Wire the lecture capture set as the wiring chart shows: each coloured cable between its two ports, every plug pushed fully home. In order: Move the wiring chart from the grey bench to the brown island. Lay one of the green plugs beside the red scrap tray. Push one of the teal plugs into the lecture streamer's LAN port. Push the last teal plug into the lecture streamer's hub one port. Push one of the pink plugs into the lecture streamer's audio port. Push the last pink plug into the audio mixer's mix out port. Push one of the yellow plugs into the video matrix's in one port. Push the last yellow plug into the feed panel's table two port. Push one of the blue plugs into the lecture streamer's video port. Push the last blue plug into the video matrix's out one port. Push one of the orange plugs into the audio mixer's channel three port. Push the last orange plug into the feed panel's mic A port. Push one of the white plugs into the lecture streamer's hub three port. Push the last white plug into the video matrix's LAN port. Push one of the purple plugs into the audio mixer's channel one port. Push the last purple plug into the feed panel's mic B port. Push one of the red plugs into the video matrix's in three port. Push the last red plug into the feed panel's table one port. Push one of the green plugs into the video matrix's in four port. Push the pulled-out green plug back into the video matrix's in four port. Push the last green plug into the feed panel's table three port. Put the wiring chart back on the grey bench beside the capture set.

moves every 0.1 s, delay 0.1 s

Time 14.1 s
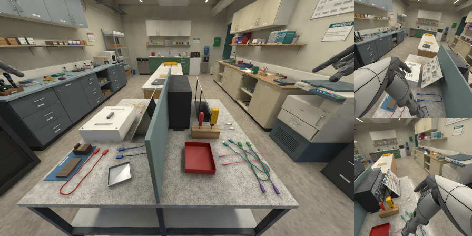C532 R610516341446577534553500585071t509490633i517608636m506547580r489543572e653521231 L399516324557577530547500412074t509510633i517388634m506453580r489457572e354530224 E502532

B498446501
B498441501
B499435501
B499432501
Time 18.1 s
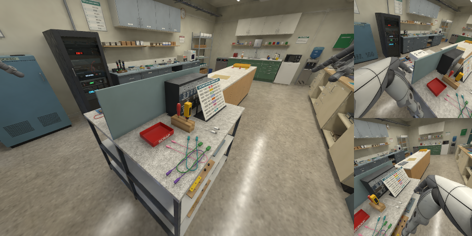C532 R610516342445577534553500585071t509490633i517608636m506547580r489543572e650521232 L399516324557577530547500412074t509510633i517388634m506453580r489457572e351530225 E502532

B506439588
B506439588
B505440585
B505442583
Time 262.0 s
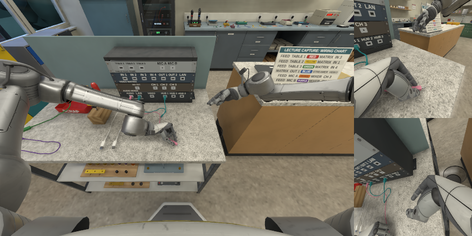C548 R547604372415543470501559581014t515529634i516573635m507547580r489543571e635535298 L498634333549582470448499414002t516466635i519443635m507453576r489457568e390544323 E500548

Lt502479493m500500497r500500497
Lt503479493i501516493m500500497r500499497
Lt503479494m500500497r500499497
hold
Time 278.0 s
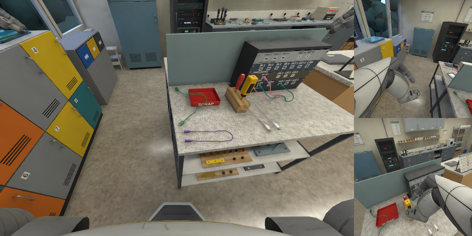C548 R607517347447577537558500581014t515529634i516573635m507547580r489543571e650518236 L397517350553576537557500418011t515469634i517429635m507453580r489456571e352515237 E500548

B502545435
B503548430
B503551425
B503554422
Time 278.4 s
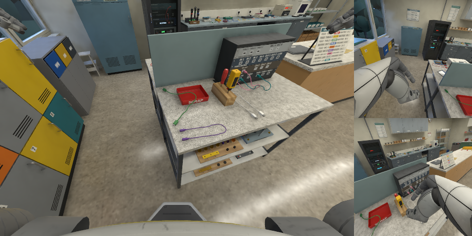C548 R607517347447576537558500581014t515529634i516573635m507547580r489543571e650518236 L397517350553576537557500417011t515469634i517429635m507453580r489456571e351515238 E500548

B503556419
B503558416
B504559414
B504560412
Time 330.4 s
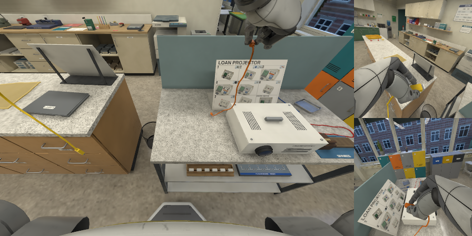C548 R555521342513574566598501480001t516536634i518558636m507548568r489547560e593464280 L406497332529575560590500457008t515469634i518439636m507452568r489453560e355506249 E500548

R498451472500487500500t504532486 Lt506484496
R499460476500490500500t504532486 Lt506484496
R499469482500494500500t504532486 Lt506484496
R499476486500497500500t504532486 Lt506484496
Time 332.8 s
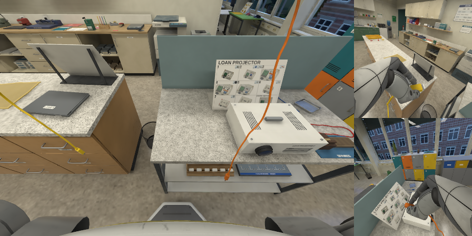C548 R553497329501575567600501498002t516535634i518558635m507549568r489547560e603461262 L405497332529575560591500458008t515469634i518439636m507452568r489453560e356506249 E500548

Lt507484496
Lt507484496
Lt507484496
Lt507484496
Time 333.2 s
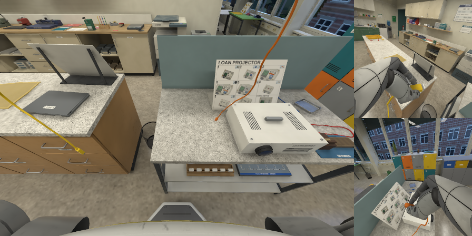C548 R553497329501575567600501498002t516535634i518558635m507549568r489547560e603461262 L405497332529575560591500458008t515469634i518439636m507452568r489453560e356506249 E500548

Lt507484496
Lt507484496
Lt507484496
Lt507484496
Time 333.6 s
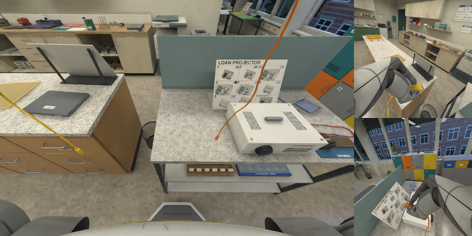C548 R553497329501575567600501498002t516535634i518558635m507549568r489547560e603461262 L405497332529575560591500458008t515469634i518439636m507452568r489453560e356506249 E500548

Lt507484496
Lt507484496
Lt507484496
Lt507484496 B498498500
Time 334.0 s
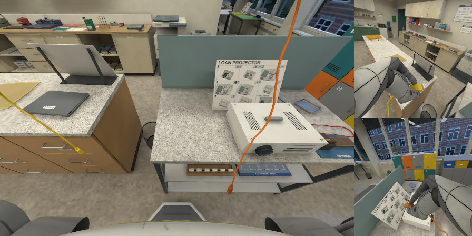C548 R553497329501575567600501498002t516535634i518558635m507549568r489547560e603461262 L405497332529575560591500458008t515469634i518439636m507452568r489453560e356506249 E500548

Lt507484496 B491492500
Lt507484496 B481482500
Lt507484496 B470472500
Lt507484496 B462464499
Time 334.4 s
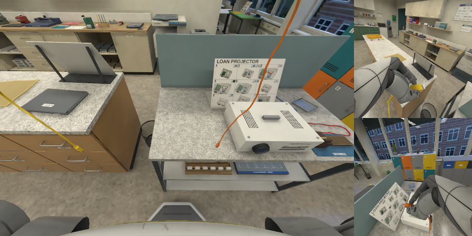C549 R553497328501575566600500498002t516535634i518558635m507549568r489547560e604461261 L406498332529575560591499457008t515469634i518439636m507452568r489453560e356506249 E500548

Lt507484496 B457460499
R502499498 Lt507484496 B456459499
Lt507484496 B459462500
Lt507484496 B466468500
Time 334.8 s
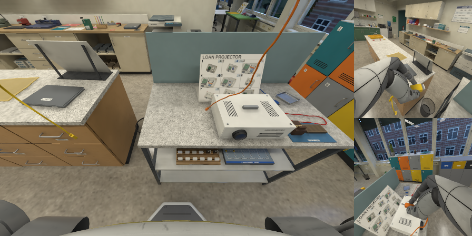C548 R553497329500574567600501498002t516535634i518558635m507549568r489547560e601461265 L406496332528574560591500457008t515469634i518439636m507452568r489453560e353506252 E500548

Lt508484496 B476477500
Lt508484496 B488488499
Lt508484496 B497495500
R496500503500500499500 Lt508484496 B500495500
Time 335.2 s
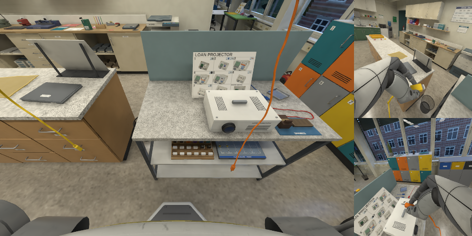C548 R553497329500574567600501498002t516535634i518558635m507549568r489547560e602461264 L405496333528574561591500458008t515469634i518439636m507452568r489453560e354506251 E500548

Lt508484496 B500489500
Lt508484496 B501483500
Lt508484496 B501477500
Lt508484496 B500472499
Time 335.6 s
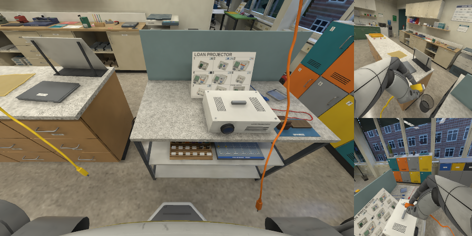C548 R553497329501574567600500498002t516535634i518558635m507549568r489547560e604461262 L406497332529574560591499457008t515469634i518439636m507452568r489453560e356506249 E500548

Lt508484496 B500467499
Lt508484496 B501462500
Lt508484496 B502458500
Lt508484496 B501453500
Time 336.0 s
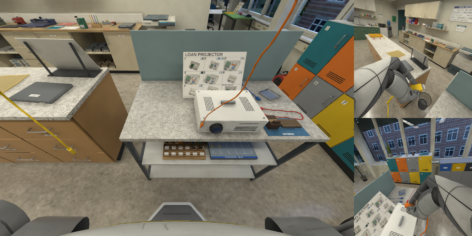C548 R553497329501574567600500498002t516535634i518558635m507549568r489547560e601461262 L406497332529575560591499458008t515469634i518439636m507452568r489453560e354506250 E500548

Lt508484496 B501448500
Lt508484496 B501443499
Lt508484496 B501440499
Lt508484496 B501437499
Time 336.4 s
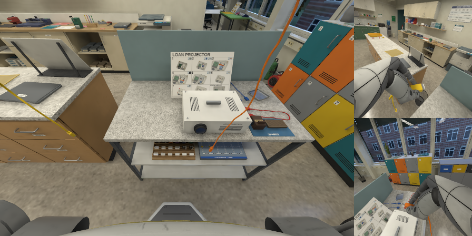C548 R553497329501574567600500498002t516535634i518558635m507549568r489547560e604461262 L406497332529575560590500457008t515469634i518439636m507452568r489453560e356506250 E500548

Lt508484496 B502434500
Lt508484496 B502431500
Lt508484496 B502428499
Lt508484496 B501426499
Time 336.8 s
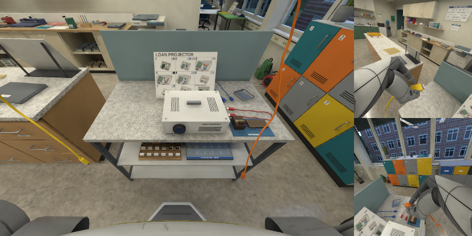C548 R553497329501574567600500498002t516535634i518558635m507549568r489547560e600461262 L406497332529575560591499457008t515469634i518439636m507452568r489453560e352506249 E500548

Lt508484496 B502425499
Lt508484496 B502423500
Lt508484496 B502423499
Lt508484496 B501422499
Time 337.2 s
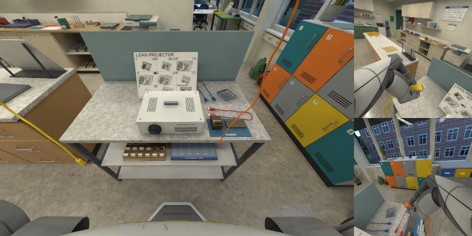C548 R553497329501574567600500498002t516535634i518558635m507549568r489547560e603461262 L406497332529575560591500458008t515469634i518439636m507452568r489453560e356506249 E500548

Lt508484496 B501422499
Lt508484496 B502422500
Lt508484496 B502423499
Lt508484496 B502424499
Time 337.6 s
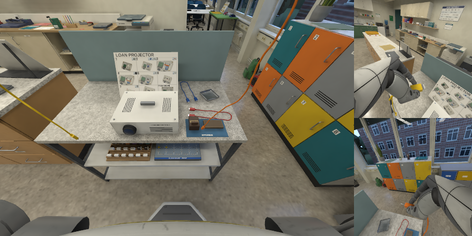C548 R553497329501574567600500498002t516535634i518558635m507549568r489547560e603461262 L405497332529574560591500458008t515469634i518439636m507452568r489453560e355506249 E500548

Lt508484496 B501426499
Lt508484496 B501428500
Lt508484496 B501431500
Lt508484496 B502433500
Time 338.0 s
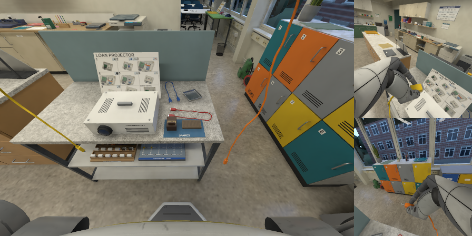C548 R553497329501574567600500498002t516535634i518558635m507549568r489547560e599461262 L405497332529575560591500458008t515469634i518439636m507452568r489453560e352506249 E500548

Lt508484496 B502436499
Lt508484496 B502439499
Lt508484496 B501443499
Lt508484496 B501447500
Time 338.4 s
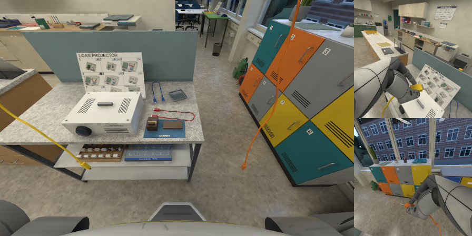C548 R553497329501574567600500498002t516535634i518558635m507549568r489547560e600461262 L405497332528575560591500458008t515469634i518439636m507452568r489453560e352506249 E500548

Lt508484496 B501451500
Lt508484496 B501456499
Lt508484496 B501461499
Lt508484496 B501466500
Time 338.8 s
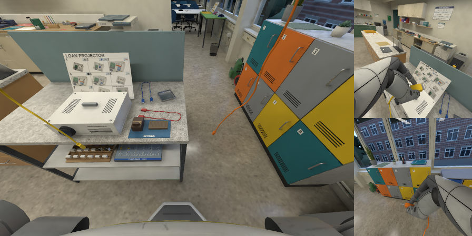C548 R553497329501574567600500498002t516535634i518558635m507549568r489547560e600461262 L405497332528575560591500458008t515469634i518439636m507452568r489453560e353506249 E500548

Lt508484496 B501471500
Lt508484496 B500477500
Lt508484496 B500482500
Lt508484496 B500487500
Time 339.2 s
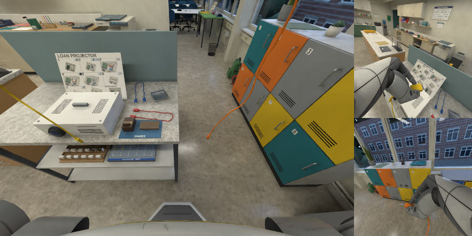C548 R553497329501574567600500498002t516535634i518558635m507549568r489547560e601461262 L405497332528575560591500458008t515469634i518439636m507452568r489453560e354506249 E500548

Lt508484496 B500493500
Lt508484496 B500497501
Lt508484496 B500495505
Lt508484496 B500490512
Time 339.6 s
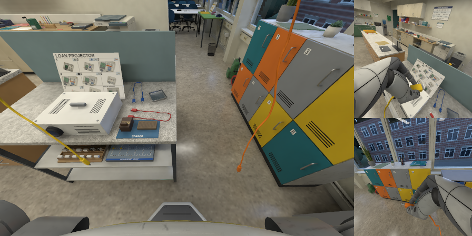C548 R553497329501574567600500498002t516535634i518558635m507549568r489547560e603461262 L405497332529575560591500458008t515469634i518439636m507452568r489453560e355506249 E500548

Lt508484496 B500485520
Lt508484496 B500479527
Lt508484496 B500473533
Lt508484496 B501467540
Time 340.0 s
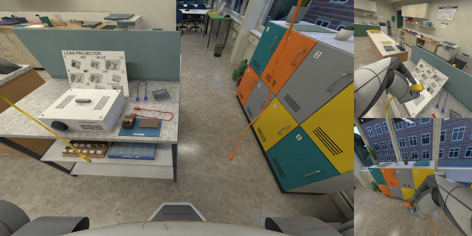C548 R553497329501574567600500498002t516535634i518558635m507549568r489547560e603461261 L406497332529575560591499458008t515469634i518439636m507452568r489453560e355506251 E500548

Lt508484496 B501463546
Lt508484496 B501458552
Lt508484496 B502453558
Lt508484496 B503448564
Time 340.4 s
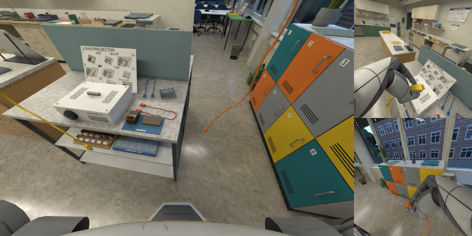C548 R553497329501574567600500498002t516535634i518558635m507549568r489547560e604461262 L406497332529574560591499458008t515469634i518439636m507452568r489453560e356506250 E500548

Lt508484496 B503445568
Lt508484496 B503442572
Lt508484496 B503439576
Lt508484496 B503435581
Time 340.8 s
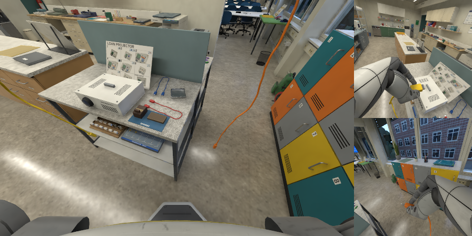C548 R553497329501574567600500498002t516535634i518558635m507549568r489547560e601461260 L406497332529574560590500457008t515469634i518439636m507452568r489453560e353506254 E500548

Lt508484496 B504433583
Lt508484496 B505431585
Lt508482495i503518493 B505430587
Lt508484496i502516494 B504430588
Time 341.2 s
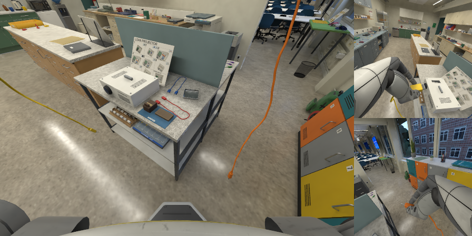C548 R553497329501574567600500498002t516535634i518558635m507549568r489547560e601461260 L406497333529574560590500457008t515469634i518439636m507452568r489453560e353506255 E500548

Lt508484496 B504429589
Lt507484496 B505428589
Lt507484496 B505429588
Lt508482495i503517493 B504430587
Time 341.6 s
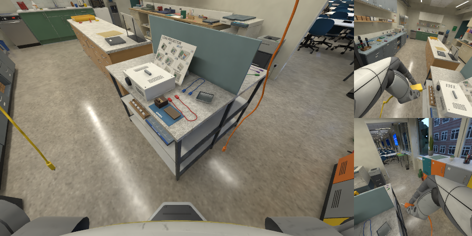C548 R553497329501574567600500498002t516535634i518558635m507549568r489547560e601461260 L405497333529574560591499457008t515469634i517439636m507452568r489453560e353506255 E500548

Lt508479494i504520492 B504431585
Lt508484496i503516494 B504433583
Lt507482495i502518493 B504436579
Lt508484496i501517493 B503439577
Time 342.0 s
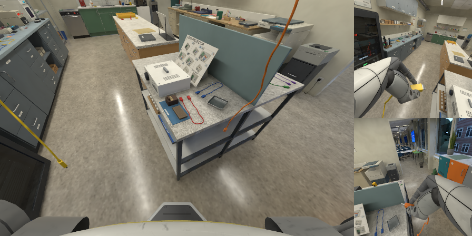C548 R553497329501574567600500498002t516535634i518558635m507549568r489547560e600461260 L405497333529574560591500457008t515469634i519439636m507452568r489453560e353506254 E500548

Lt507483495i502518493 B503442573
Lt508484496i503516494 B503445568
Lt508482495i503517493 B503449563
Lt508482495 B502453558
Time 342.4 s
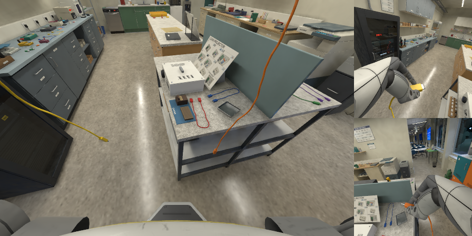C548 R553497329501574567600500498002t516535634i518558635m507549568r489547560e601461260 L405497333529574560591500458008t515469634i517439636m507452568r489453560e354506253 E500548

Lt508483495 B501458552
Lt508484496i502516494 B501463546
Lt507483495i502518493 B501468540
Lt508484496i502516494 B500473533
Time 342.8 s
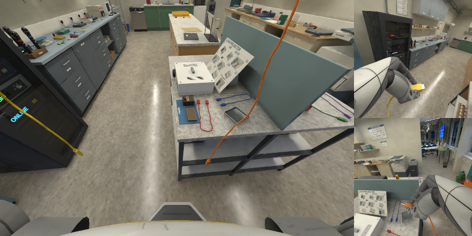C548 R553497329501574567600500498002t516535634i518558635m507549568r489547560e603461262 L405497332529575560591500458008t515469634i517439636m507452568r489453560e355506249 E500548

Lt508484496 B500479526
Lt508483495i503517493 B500485519
Lt508484496i503516494 B500490512
Lt508484496 B500495505
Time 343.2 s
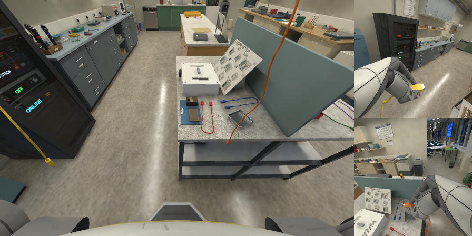C548 R553497329501574567600500498002t516535634i518558635m507549568r489547560e602461262 L405497332528575560591500458008t515469634i517439636m507452568r489453560e355506250 E500548

Lt507484496 B500497501
Lt507484496 B500495500
Lt507484496 B500490500
Lt507484496 B500486500
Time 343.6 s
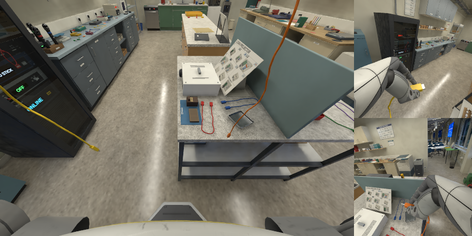C548 R553497329501574567600500498002t516535634i518558635m507549568r489547560e603461262 L405497332529574560591499458008t515469634i518438636m507452568r489453560e356506249 E500548

Lt508481494i503519492 B500482500
Lt507483495i502518493m500500499r500500499 B500477500
Lt508484496i502516494 B500472500
Lt507484496 B500469500
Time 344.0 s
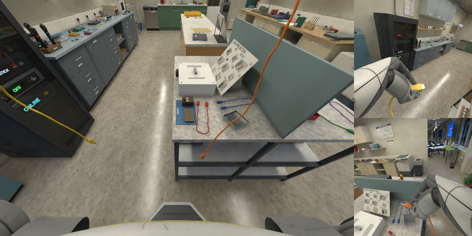C548 R553497329501574567600500498002t516535634i518558635m507549568r489547560e602461262 L406497332529575560591500457008t515469634i517439636m507452568r489453560e355506250 E500548

Lt508484496 B500465500
Lt507484496 B500461500
Lt507484496 B500457500
Lt508483495i503518493r500500501 B500454499
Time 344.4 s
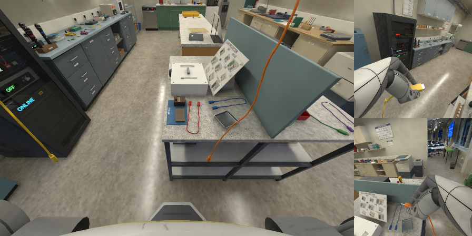C548 R553497329501574567600500498002t516535634i518558635m507549568r489547560e602461262 L406497332529575560591499457008t515469634i517438636m507452567r489453560e354506249 E500548

Lt507484496i502516494 B500450499
Lt507484496 B500447500
Lt507484496 B500443500
Lt508484496 B500441500
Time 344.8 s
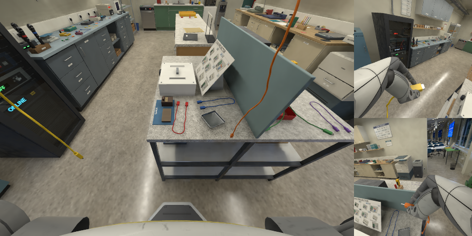C548 R553497329501574567600500498002t516535634i518558635m507549568r489547560e604461262 L406497332529575560591499457008t515469634i517438636m507452567r489453560e356506249 E500548

Lt508484496 B500438500
Lt508484496 B500435500
Lt507484496 B500433500
Lt507484496 B500431500
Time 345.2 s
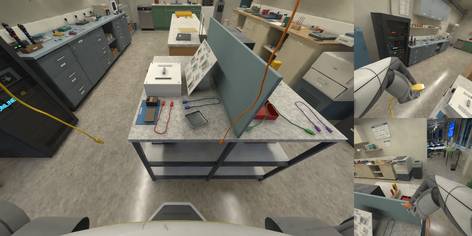C548 R553497329501574567600500498002t516535634i518558635m507549568r489547560e600461262 L406497332529575560591499457008t515469634i517438636m507452567r489453560e352506249 E500548

Lt507484496 B500428500
Lt507484496 B500427500
Lt507484496 B500425500
Lt507484496 B500424499
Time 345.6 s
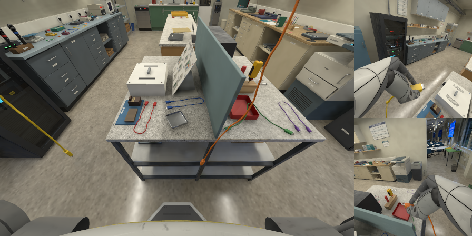C548 R553497329501574567600500498002t516535634i518558635m507549568r489547560e603461262 L406497332529575560591500457008t515469634i517438636m507452567r489453560e356506249 E500548

Lt507484496 B500423499
Lt507484496 B500422500
Lt507484496 B500421500
Lt507484496 B500421500
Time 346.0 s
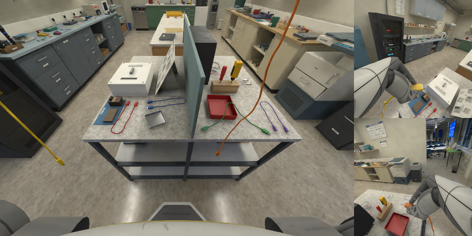C548 R553497329501574567600500498002t516535634i518558635m507549568r489547560e599461262 L406497332529575560591500458008t515469634i517438636m507452567r489453560e352506249 E500548

Lt507484496 B500421500
Lt507484496 B500420500
Lt507484496 B500421500
Lt507484496 B500422500
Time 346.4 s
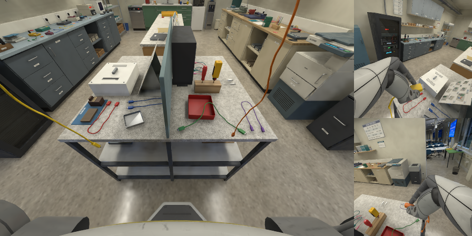C548 R553497329501574567600500498002t516535634i518558635m507549568r489547560e603461262 L405497332529575560591500458008t515469634i517438636m507452567r489453560e356506249 E500548

Lt507484496 B500422500
Lt507484496 B500423500
Lt507484496 B500424500
Lt507484496 B500426499
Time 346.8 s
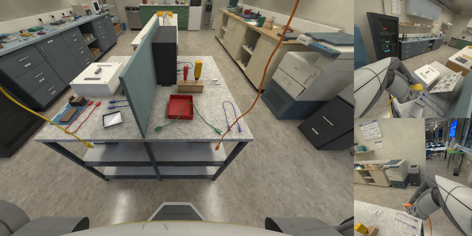C548 R553497329501574567600500498002t516535634i518558635m507549568r489547560e603461262 L405497332529575560591500458008t515469634i517438636m507452567r489453560e355506249 E500548

Lt507484496 B500428499
Lt507484496 B500430500
Lt507484496 B500432500
Lt507484496 B500434500
